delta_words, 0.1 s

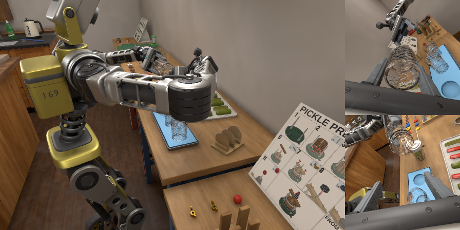R 0 330 845, -49 48 72, 87 31 38, 88. L -65 319 1007, 55 8 -83, -46 86 -22, 60. Base. Camera 1413, -2 50 87, 100 3 0

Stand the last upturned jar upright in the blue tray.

R right 7 up 11 away 14 tipaway 10 cw 2 tipleft 12 L right 5 near 26 tipnear 3 tipright 2 close 10 B500500500
